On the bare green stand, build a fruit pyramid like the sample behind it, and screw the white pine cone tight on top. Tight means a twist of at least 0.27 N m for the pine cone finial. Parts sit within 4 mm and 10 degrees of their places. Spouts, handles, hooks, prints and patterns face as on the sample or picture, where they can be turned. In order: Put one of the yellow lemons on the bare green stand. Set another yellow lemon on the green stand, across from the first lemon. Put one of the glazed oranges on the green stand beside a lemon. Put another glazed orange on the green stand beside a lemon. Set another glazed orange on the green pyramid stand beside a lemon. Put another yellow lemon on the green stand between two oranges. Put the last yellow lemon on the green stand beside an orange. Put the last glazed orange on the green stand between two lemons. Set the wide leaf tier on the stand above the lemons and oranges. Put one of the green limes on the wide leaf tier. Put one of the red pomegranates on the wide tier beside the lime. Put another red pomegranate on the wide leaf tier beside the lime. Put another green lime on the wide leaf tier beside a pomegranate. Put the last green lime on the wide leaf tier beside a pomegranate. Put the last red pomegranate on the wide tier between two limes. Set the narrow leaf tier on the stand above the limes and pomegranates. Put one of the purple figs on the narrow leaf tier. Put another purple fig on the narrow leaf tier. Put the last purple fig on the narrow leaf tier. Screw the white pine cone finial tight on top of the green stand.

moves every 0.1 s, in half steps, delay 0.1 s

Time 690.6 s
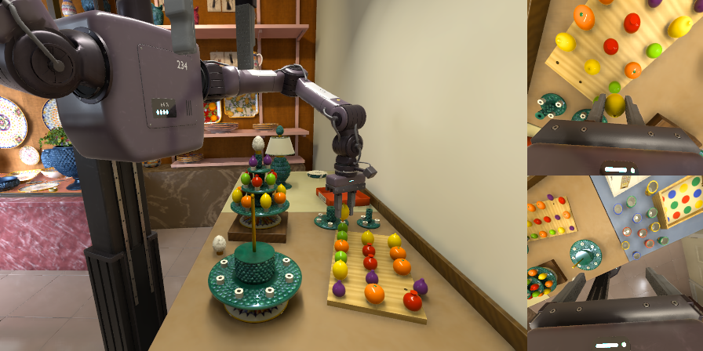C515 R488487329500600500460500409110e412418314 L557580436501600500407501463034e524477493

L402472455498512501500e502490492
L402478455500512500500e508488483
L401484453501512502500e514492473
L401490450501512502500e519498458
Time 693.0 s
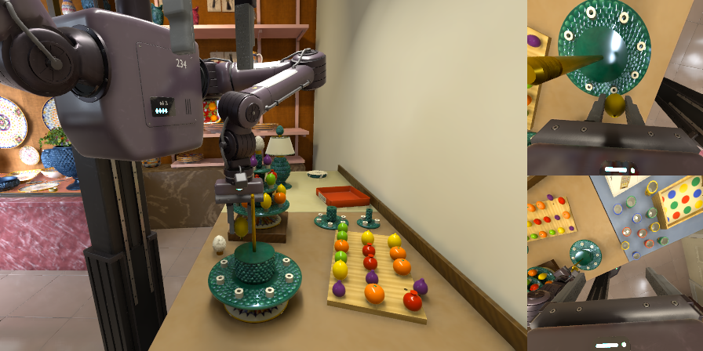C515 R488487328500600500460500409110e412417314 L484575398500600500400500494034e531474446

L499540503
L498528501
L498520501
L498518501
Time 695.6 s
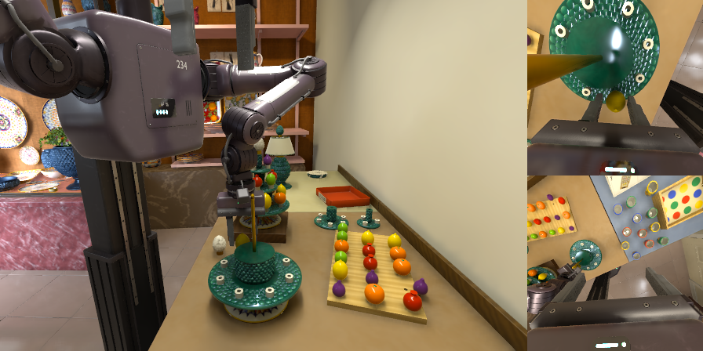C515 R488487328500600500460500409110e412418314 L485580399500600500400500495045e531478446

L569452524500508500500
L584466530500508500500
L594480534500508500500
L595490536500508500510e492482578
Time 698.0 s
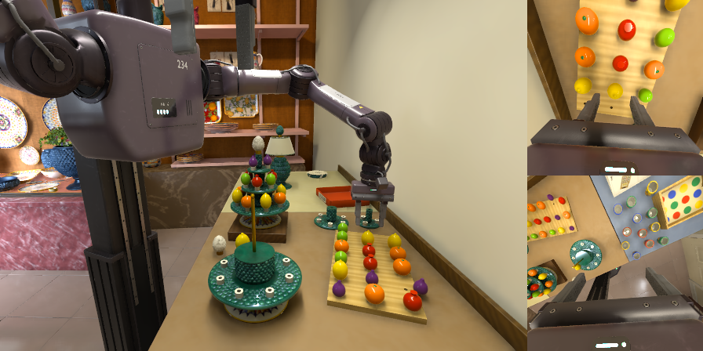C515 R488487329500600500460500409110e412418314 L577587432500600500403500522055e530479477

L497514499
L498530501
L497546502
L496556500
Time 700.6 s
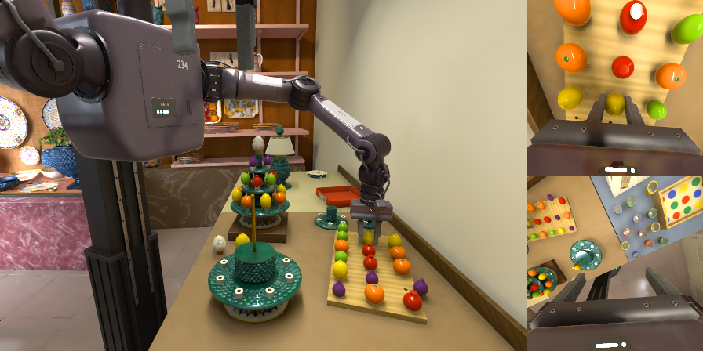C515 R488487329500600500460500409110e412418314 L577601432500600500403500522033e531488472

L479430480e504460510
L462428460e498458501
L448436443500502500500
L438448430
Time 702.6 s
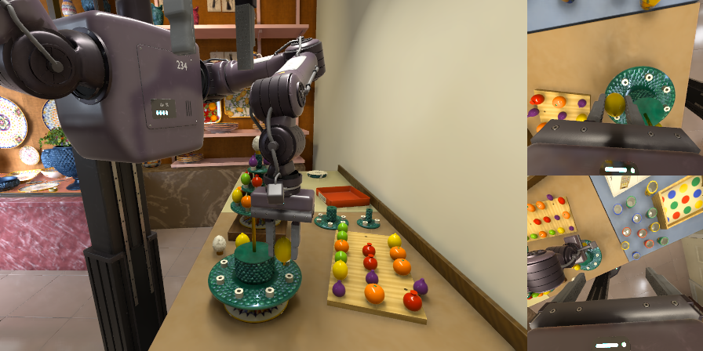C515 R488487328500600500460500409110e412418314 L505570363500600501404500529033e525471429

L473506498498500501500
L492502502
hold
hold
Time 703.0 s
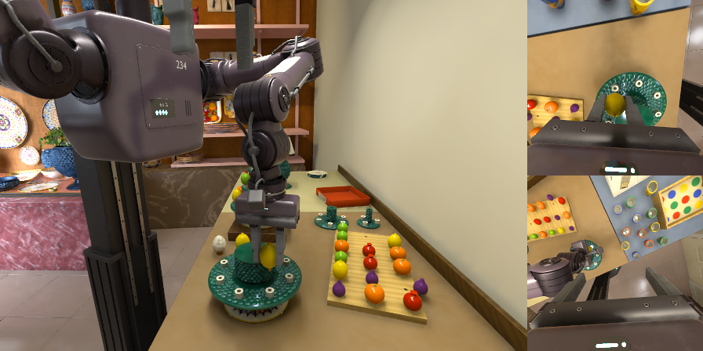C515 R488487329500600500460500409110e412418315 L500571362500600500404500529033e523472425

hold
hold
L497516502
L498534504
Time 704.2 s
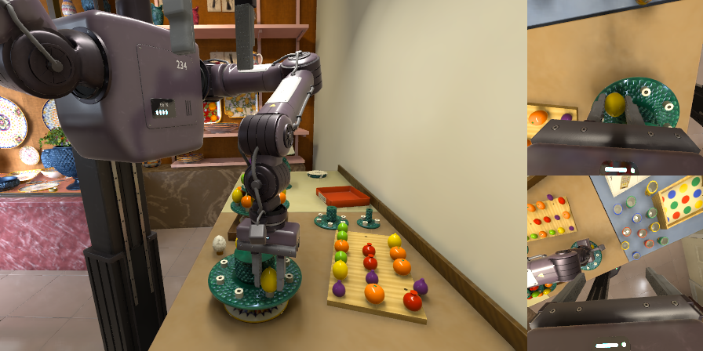C515 R487487328500600500460500409110e412418314 L500585362500600500404500529033e523480423

hold
hold
L499502503500500500510
hold
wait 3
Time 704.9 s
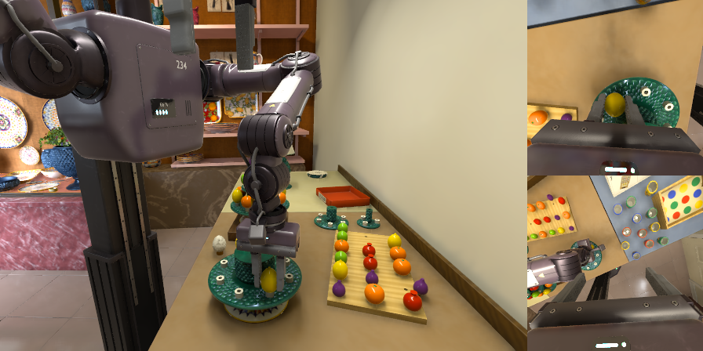C515 R488487328500600500460500409110e412418314 L500585362500600500404500529040e522480422

hold
hold
hold
hold
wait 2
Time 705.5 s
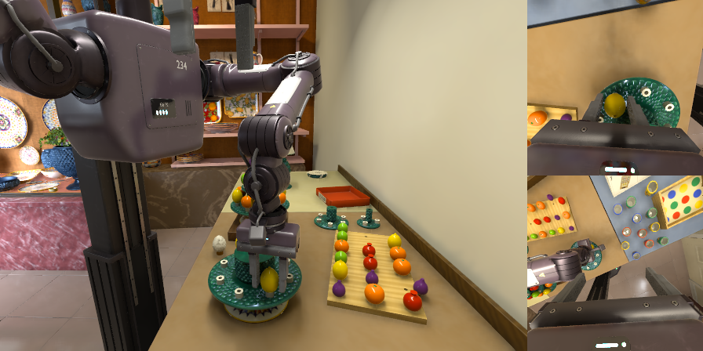C515 R488487328500600500460500409110e412418314 L500585362500600500404500529043e522481423

L500498504
hold
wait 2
L498474501
L502448503e506464510
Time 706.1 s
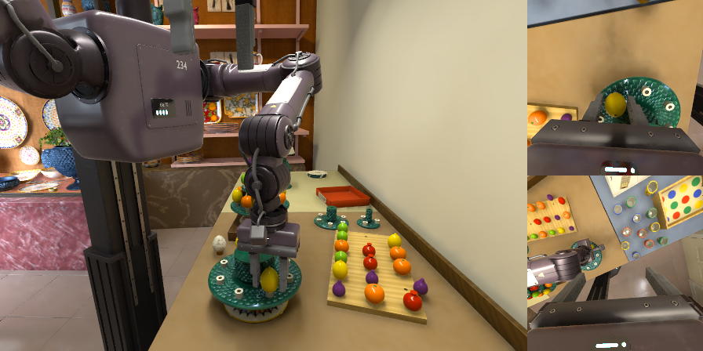C515 R488487328500600500460500409110e412418314 L500585362500600500404500529043e523480423

L517434513497500499500e512454528
L537434522494498501500
L563460534495498503500
L586488541494498501500
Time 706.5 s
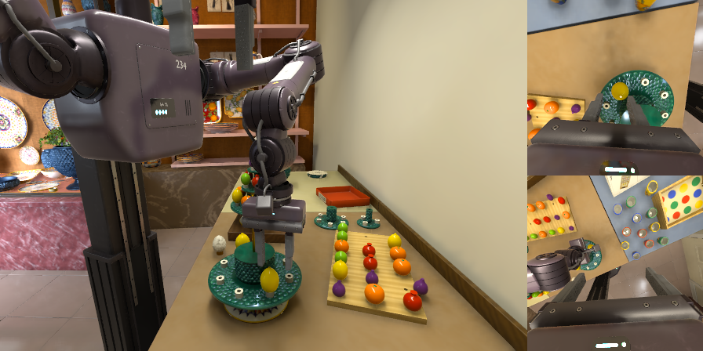C515 R487487328500600500460500409110e412418314 L504573364500600498404500528043e525472429

L597510544494498501500
L599518543494498501516
L595522540494498501500e511506549
L595522540494498501500e509508546
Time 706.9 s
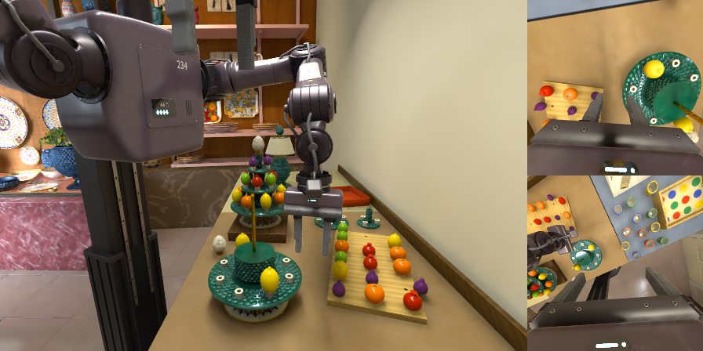C515 R488487329500600500460500409110e412418314 L525573373498600494404500527043e530472444

L595520540494498501500e507510538
L595522540494496501500e505510532
L597520539493496500500
L599518538493498500500
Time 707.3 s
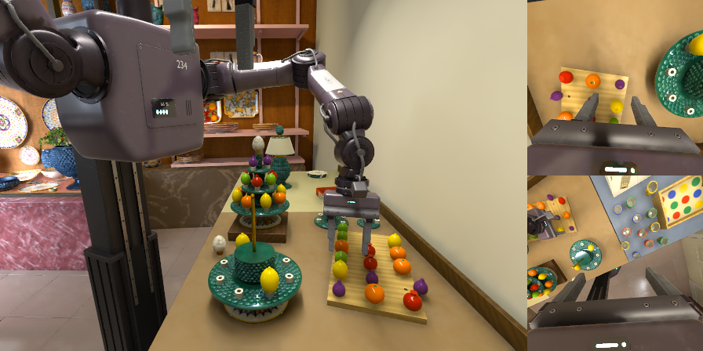C515 R488487329500600500460500409110e412418314 L547578381497599489403500525059e532473453

L597518539494498501500
L595516540494498501500
L593518541493498500500
L588518540493498500500
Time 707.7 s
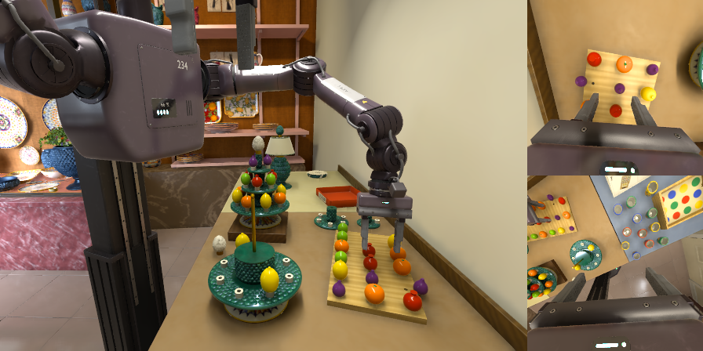C515 R488487329500600500460500409110e412418314 L569583390496599484403500523059e532478455

L569516535496498500500
L545512527497498499500
L520506514
L504500507
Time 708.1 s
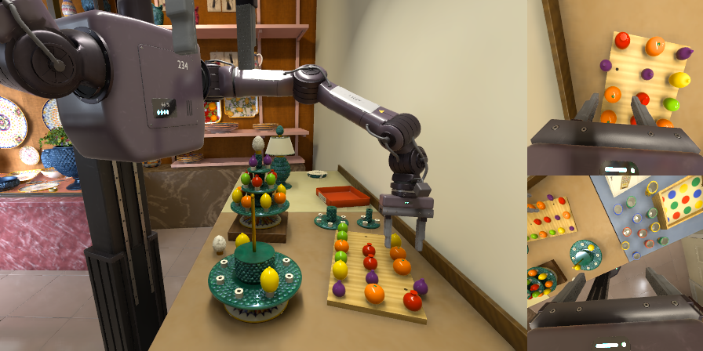C515 R488487329500600500460500409110e412418314 L585587397495598480402500522059e532483452

hold
hold
hold
hold
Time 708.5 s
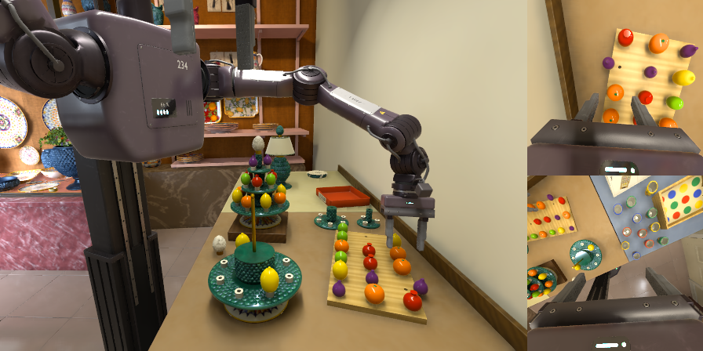C515 R488487329500600500460500409110e411418314 L586587398496598480402500522059e532484452

hold
L496498500
hold
L496498500
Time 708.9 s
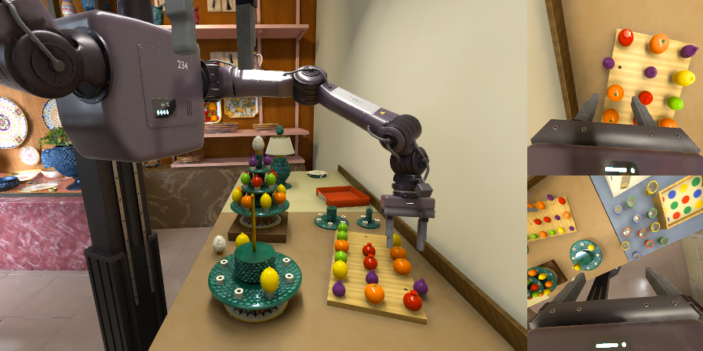C515 R488487329500600500460500409110e412418314 L585587397496598480402500522059e532484452

hold
hold
L497516502
L497534502
L494552501
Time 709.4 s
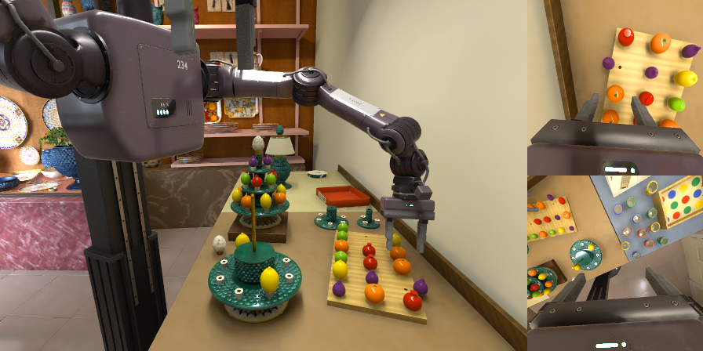C515 R488487329500600500460500409110e412418314 L585590397496598480402500522059e532485451

L496560500
L497554502
L497534499
L497514502
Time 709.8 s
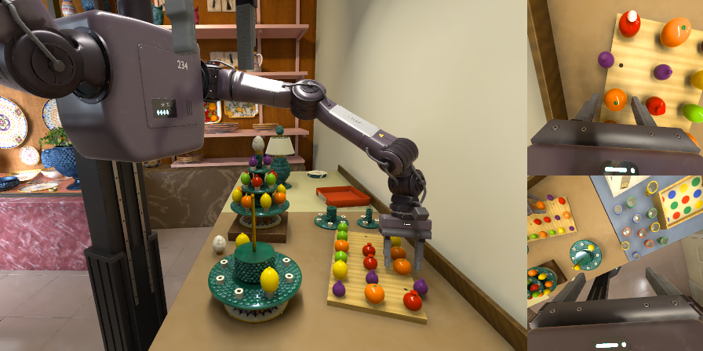C515 R488487329500600500460500409110e412418314 L585601397495598480402500522059e530494446

L495502503
hold
L497498502500500500460
L497498502500500500460
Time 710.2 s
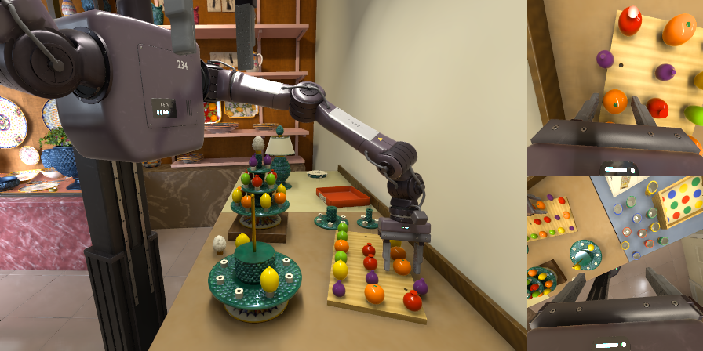C515 R488487329500600500460500409110e412418314 L585603397496598480402500522059e529496445

L497498502500500500460
hold
hold
L495498503500500500460
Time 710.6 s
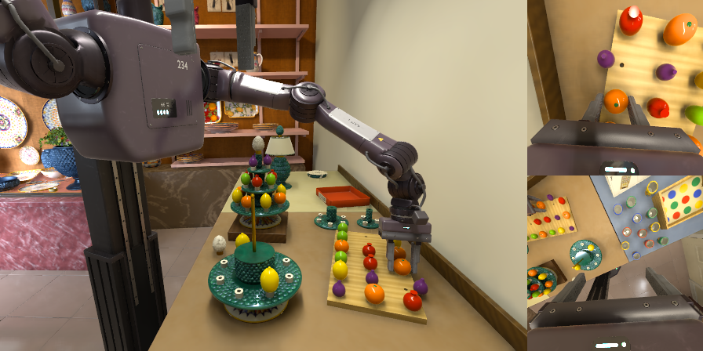C515 R488487329500600500460500409110e412418314 L585603397496598480402500522039e529496445

L497498502500500500490
L497498502500500500490
L496498500500500500490
hold
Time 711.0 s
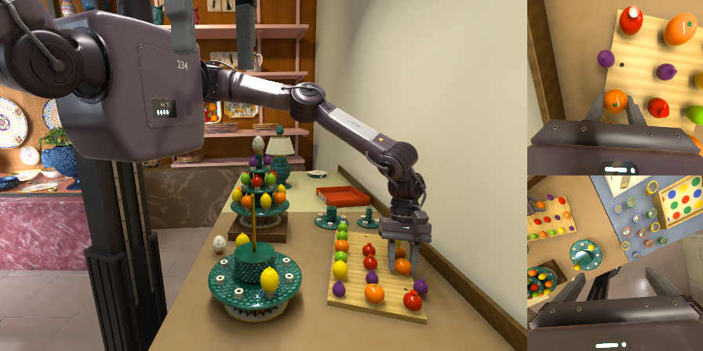C515 R488487329500600500460500409110e412418314 L585603397495598480402500522038e529496445

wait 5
L495498503
hold
L495498503
hold
hold
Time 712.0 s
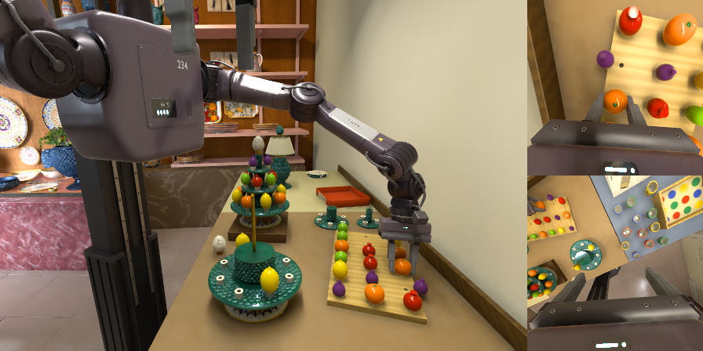C515 R488487329500600500460500409110e412418314 L585603397496598480402500522038e529496445

L495474503
L491448501500504500500
L474430492500516500500
L452424480500528500500
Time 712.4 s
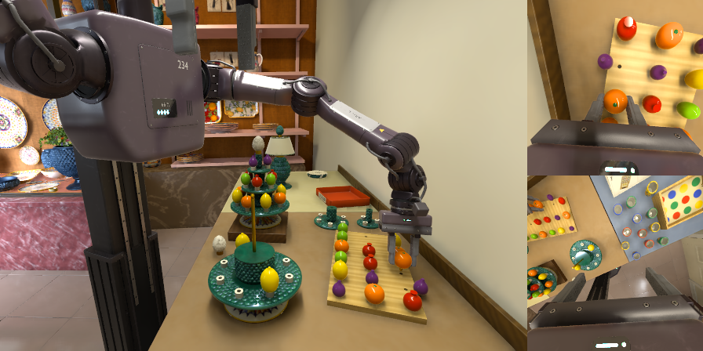C515 R488487329500600500460500409110e412418314 L584596397495598480403500525038e530492448

L431434472500534500500
L414452466500536500500
L405464464499536503500
L404470470501536502500
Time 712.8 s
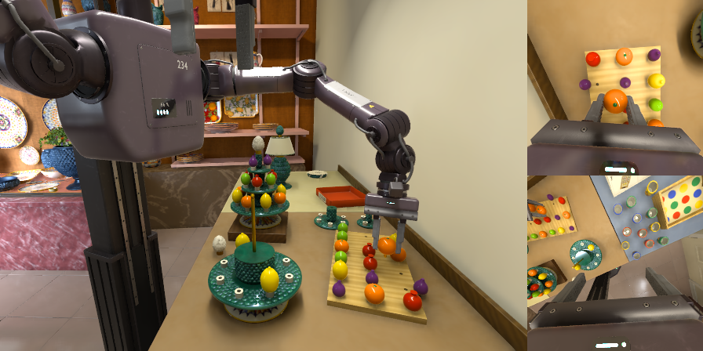C515 R488487329500600500460500409110e412418314 L568583390490598482413501549038e532479454

L403472473500536500500
L402474474500536500500e498472492
L399476477500536500500e496472486
L399478477500536500500
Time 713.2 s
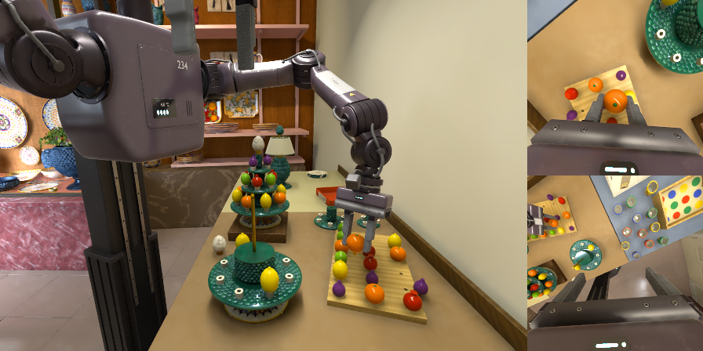C515 R488487329500600500460500409110e412418314 L550578384486598485427500568038e532473455

L400480479499536503500
L402482478501536502500
L404488477500534500500
L406492478500534500500
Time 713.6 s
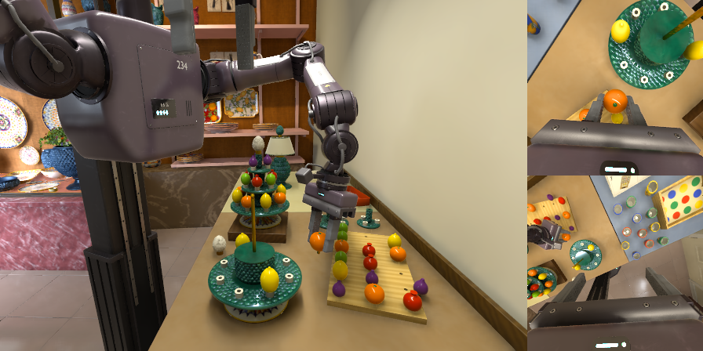C515 R488487329500600500460500409110e412418314 L525573378482598490452500588038e531468452

L425496481500528500500e493492462
L449500486500518500500e492498465
L474502492498508501500e497500483
Le499502494
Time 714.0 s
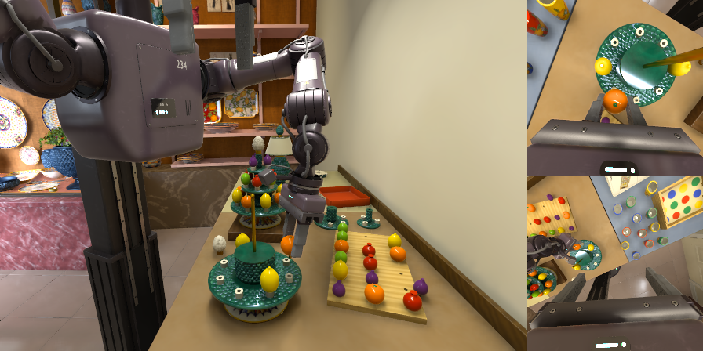C515 R487487328500600500460500409110e412418314 L511573374481598494468500595038e529467444

hold
L500498504500500500500
hold
hold
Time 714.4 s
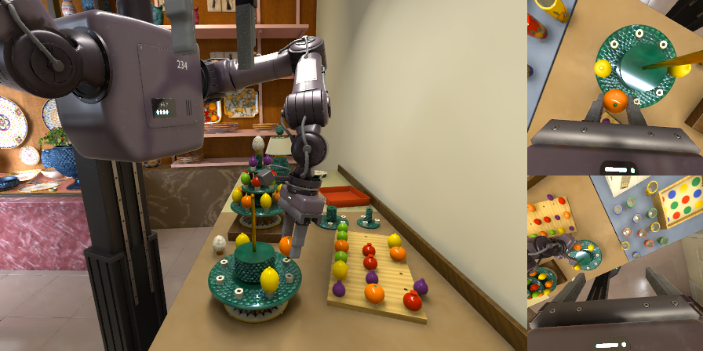C515 R488487329500600500460500409110e412418314 L511573374480598493469500595038e529467444

hold
L501498502
hold
hold
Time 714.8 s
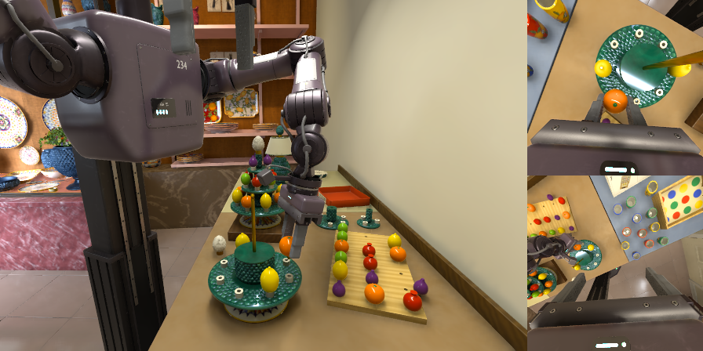C515 R488487328500600500460500409110e412418314 L511573374480598493469500595038e529467444

hold
L499516503
L499532503
L499540503
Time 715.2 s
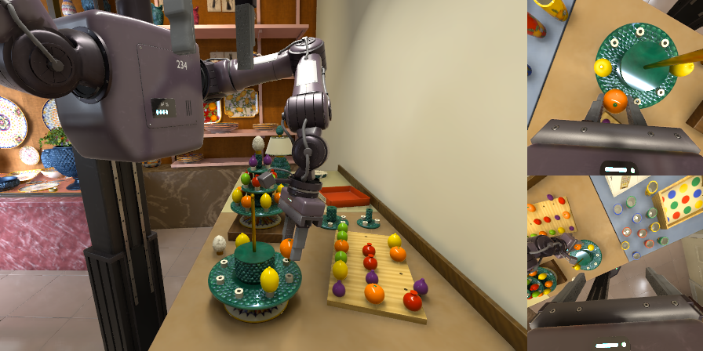C515 R488487329500600500460500409110e412418314 L511576374480598493469500595038e529468443

L501540502
L499530503
L499520503500500500500
L497516502
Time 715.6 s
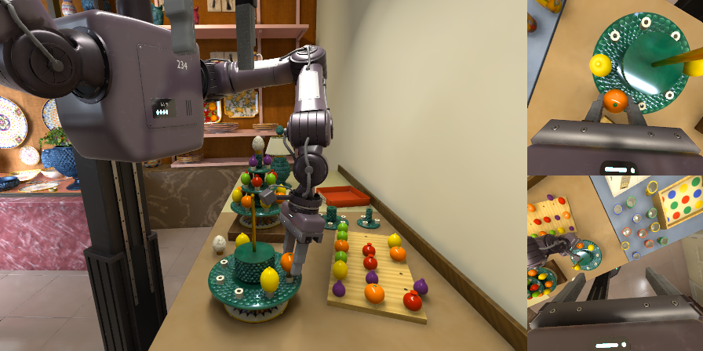C515 R488487328500600500460500409110e412418314 L512584374480598493469500595038e530473441

L499516503
L500510504
hold
L499502506
hold
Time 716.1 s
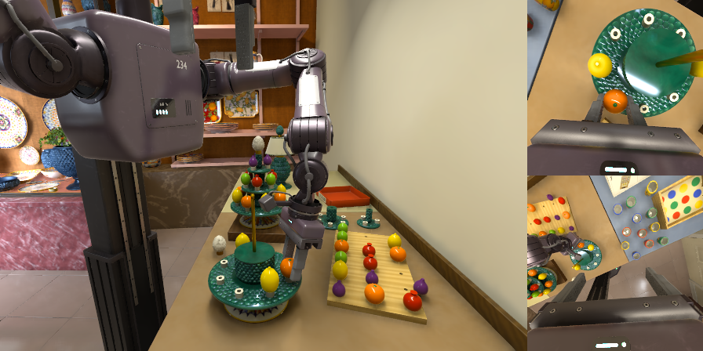C515 R487487328500600500460500409110e412418314 L511586374480598493469500595038e530475440

L499502506500500500510
hold
hold
hold
hold
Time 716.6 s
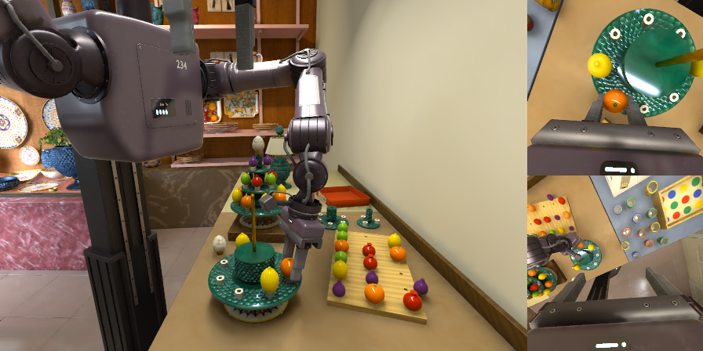C515 R488487328500600500460500409110e412418314 L512586374480598493469501595040e530475441

L498498501
L498498501
hold
hold
hold
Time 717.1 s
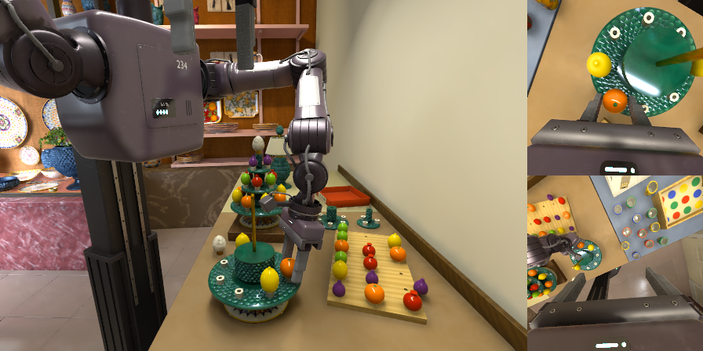C515 R488487329500600500460500409110e412418314 L512587374480598493469500595048e530475441

L499476503
L504454502
L527454502501500497500
L554468504503500493500
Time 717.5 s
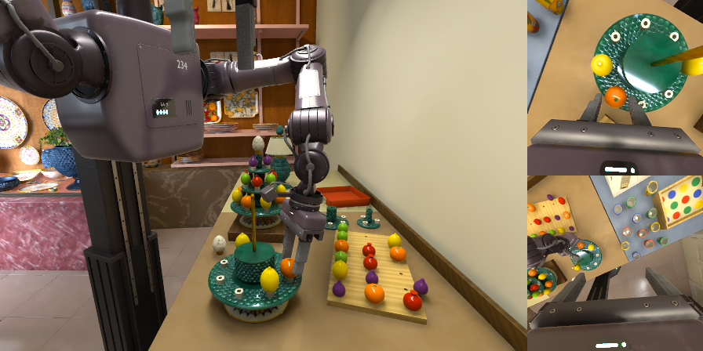C515 R488487328500600500460500409110e412418314 L513580374480598493469500595048e530472442

L580486500502500492500e493482485
L596504495504502491511
L602516491504502488500
L600522490504500488500
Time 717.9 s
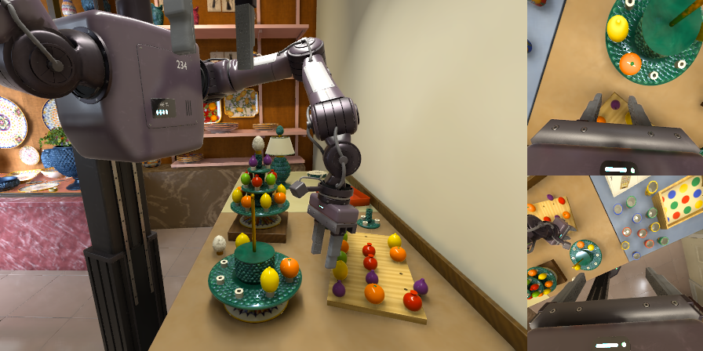C515 R488487329500600500460500409110e412418314 L532579373487599496469500595048e529469440

L596526495503500486500e493538466
L590528501504502483500e494552471
L570526506503502486500e494544475
L547518508502500492500e493532481
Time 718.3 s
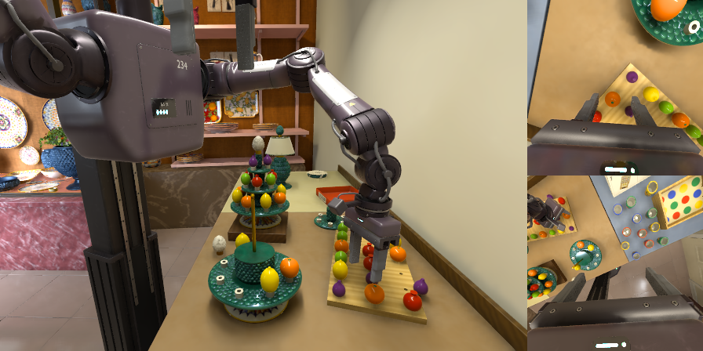C515 R488487328500600500460500409110e412418314 L552585372497600499470500595059e527476433

L523508507501500494500e494520490
hold
hold
hold
